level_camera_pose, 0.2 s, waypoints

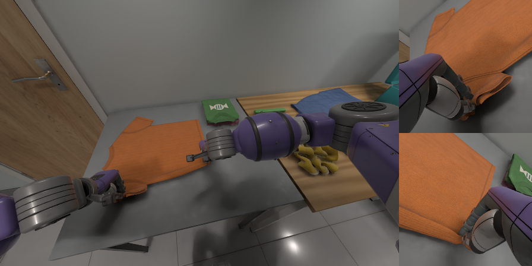R 24 476 286, 3 99 -12, -20 12 97, 0, tips 11 47 121, 18 54 125, 4 56 125, -12 50 122. L -261 455 150, 3 99 -13, 20 -13 -97, 0, tips 17 -41 123, 22 -55 127, 5 -50 124, -12 -47 122. Base. Head -11 47. Camera 1282, 0 73 68, 100 0 0
R506619322503599488480512597000t500500500i500500500m500500500r500500500 L435614288503599487520487403000t500500500i500500500m500500500r500500500 B500500500 E500500

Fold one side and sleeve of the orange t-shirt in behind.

R506617323504598480481520596000t508521489i502482492m501490495 L434609291503598480520479404000t502471486i496523490m499506496r500499500 E501500
